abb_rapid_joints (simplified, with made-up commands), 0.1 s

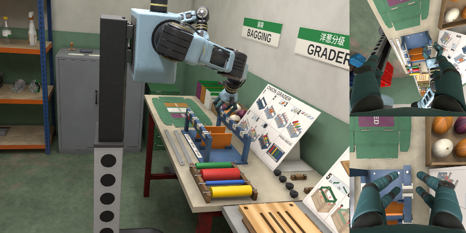R joints 74 -19 -105 46 97 -50 61, 448 227 130, 0 41 -91, 100 2 1, 36, tips 19 -26 131, 19 26 131, -19 26 131, -19 -24 131. L joints 138 101 -122 115 -67 104 12, 334 370 360, -8 -38 -92, 98 -21 0, 112, tips 19 66 131, 19 -66 131, -19 -66 131, -19 66 131. Torso joints 814. Base. Camera -126 -1148 620, 22 91 -35, 98 -20 10
T_ROB_R: MoveAbsJ [73.9,-19.0,-105.2,45.7,97.1,-50.5,60.7], v10, fine, tool0;
T_ROB_R: g_MoveTo 35.7;
T_ROB_R: Set_thumb [18.7,-26.2,131.1];
T_ROB_R: Set_index [18.6,25.7,130.8];
T_ROB_R: Set_middle [-18.6,25.6,130.7];
T_ROB_R: Set_ring [-18.6,-24.2,130.5];
T_ROB_L: MoveAbsJ [138.4,100.6,-122.0,115.4,-66.8,104.1,11.7], v10, fine, tool0;
T_ROB_L: g_MoveTo 111.7;
T_ROB_L: Set_thumb [18.6,66.1,131.0];
T_ROB_L: Set_index [18.6,-66.1,131.0];
T_ROB_L: Set_middle [-18.6,-66.1,131.0];
T_ROB_L: Set_ring [-18.6,66.1,131.0];
Set_torso [813.6];
Set_base [0.0,0.0,0.0];

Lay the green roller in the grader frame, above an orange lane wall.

T_ROB_R: MoveAbsJ [76.7,-17.6,-105.4,49.3,98.1,-50.9,62.8], v150, fine, tool0;
T_ROB_R: g_MoveTo 36.0;
T_ROB_R: Set_thumb [18.7,-26.2,131.0];
T_ROB_R: Set_index [18.6,26.4,130.7];
T_ROB_R: Set_middle [-18.6,25.8,130.9];
T_ROB_R: Set_ring [-18.6,-25.3,131.2];
T_ROB_L: MoveAbsJ [138.5,100.5,-122.0,115.4,-66.8,104.1,11.8], v10, fine, tool0;
Set_base [-0.2,0.0,0.0];
